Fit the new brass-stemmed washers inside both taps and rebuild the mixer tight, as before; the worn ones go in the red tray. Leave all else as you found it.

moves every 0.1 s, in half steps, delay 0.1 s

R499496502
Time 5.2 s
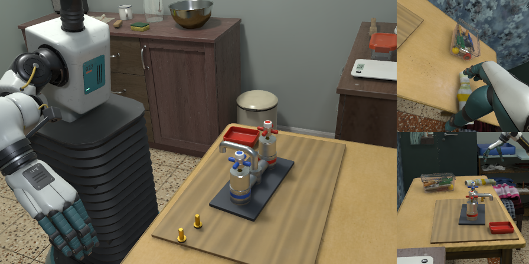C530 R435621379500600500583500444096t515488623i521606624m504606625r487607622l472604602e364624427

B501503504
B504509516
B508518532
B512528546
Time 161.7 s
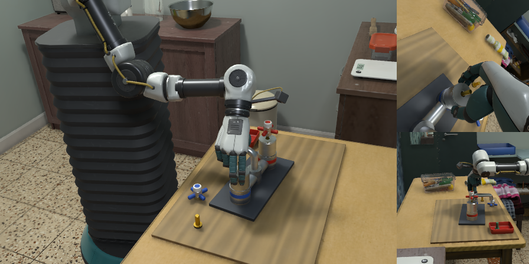C530 R516645448499600501475501403049t514514624i524578625m507579626r490543556l478542551e449602506

R486444504m500503500r500498506l500499504
R459452511500502500500r500500502l500499502
R430474519500504500500r500500502l501498504
R412498524r500500502l501499504
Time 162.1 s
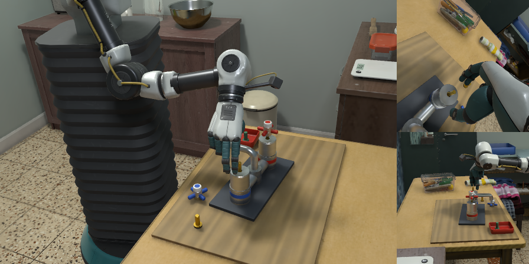C530 R510636449499600501475501403059t515510624i524583625m507583626r490541562l478540555e445603504

R410516524500502500500l501499503
R421530523500504500500r500500502
R439536518r500500502l500500501
R461536514
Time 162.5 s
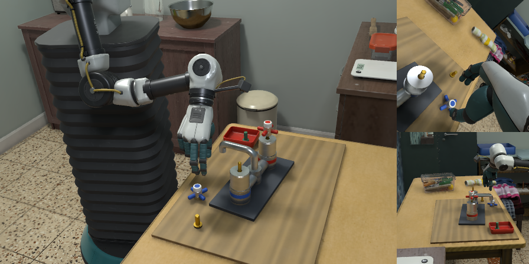C530 R493640453500600501472500404059t515510624i524583625m507583626r490541565l479539559e426607503

R479532507500502500500
R493518504
R499506502
hold
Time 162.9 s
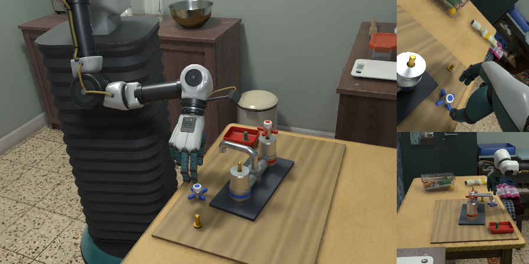C530 R489646454500600501471501404059t515510624i524583625m507583626r490541566l478539560e420608504

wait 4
R501498502
hold
hold
hold
R500510500500496500500t500505500i500495500m499495500
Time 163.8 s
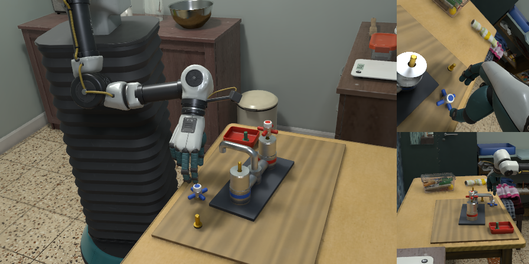C530 R489646454500600501471501404059t515510624i524583625m507583626r490541566l478539560e420608504

R499526498500492500500
R499546498500488500500t500505500i500495500m500494500
R498556499500486500500t500504500i500495500m500494500
R498556501500490500500t500504500i500495500
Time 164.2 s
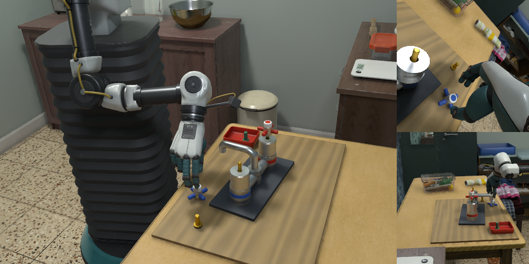C530 R489652454500600501476501403049t515514624i524579625m506578626r490541566l478539560e419609505

R500546500t500504500
R499534502500498500500t500502500m500498499
R501522502t500507499i500497499m500497498r500500499l501500499
R499510502t500501500i499500500m500501500r500500501l501500500
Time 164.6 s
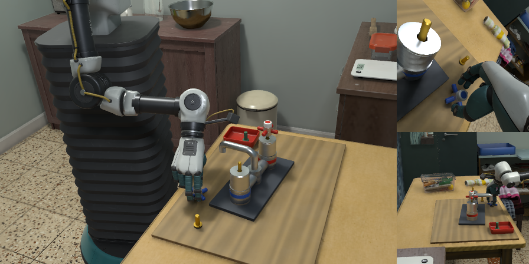C530 R489662454499600501481501402040t515518624i524574625m506573625r490541566l478539560e418609507

Ri500501500
Rm500502501r500500501
hold
hold
Rt500505500i500496500m500495500
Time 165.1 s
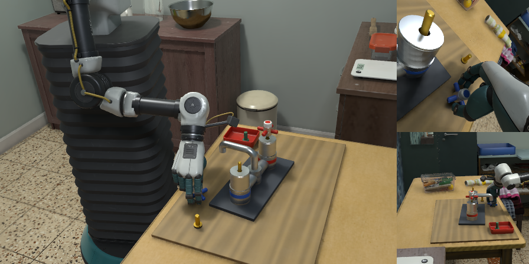C530 R488664454499600501481501402039t515520624i524574625m506574625r490541566l479539560e418610508

hold
Rt500505500i500496500m500495500
Rt500504500i500496500m500495500
Rt500504500i500496500m500495500
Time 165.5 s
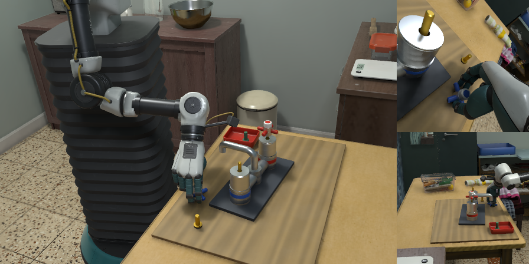C530 R488664454499600501481501402030t515525624i524570625m506569626r490541566l479539560e418610508

Rt500499500i500498500m500499500
Rt500504499m500498499r500500499
Rt500509498i499498499m500497498r500500497l500500498
Rt501513497i499496499m500495498
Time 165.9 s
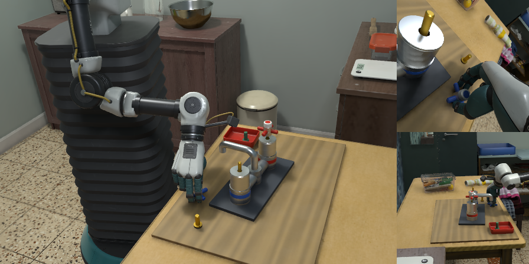C530 R488664454499600501481501402028t515525624i524568625m506567626r490541566l479539559e418610508

Rr500500497l501500497
R501490502i500494499m500494498r500500497
R501480502r500500497l501501497
R502462501r500500497
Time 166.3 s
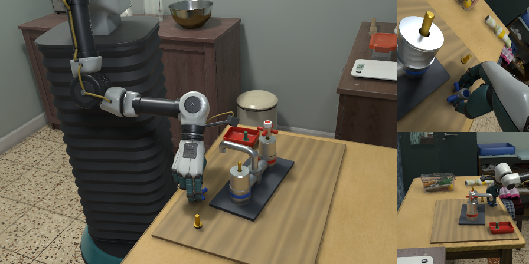C530 R489663454499600501481501402025t515527624i523568625m507567625r490540562l479539556e418610508

R500446500500496500500r500500497l500500498
R502426501500490500500l500500498
R506410502500482500500r500501497l500500498
R521402498500478500500
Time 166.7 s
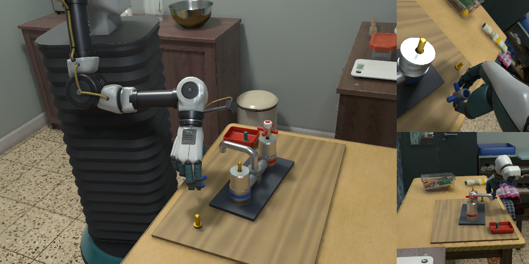C530 R489651453500600501486501401025t515527624i524568625m507566625r490540559l479540553e416609504

R546408492500476500500
R568424488500476500500r499501499l500501499
R581438486499476502500
R579454487499476502500
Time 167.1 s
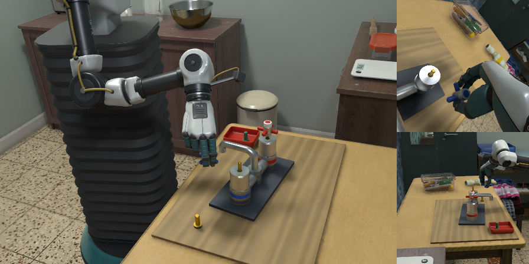C530 R499634451499600501503501400025t515527624i524567625m507566625r490542557l479540552e422606498

R567464490500476500500r500501499l500501499
R548476493499480498500
R531490494499486498500
R515500498500490500500
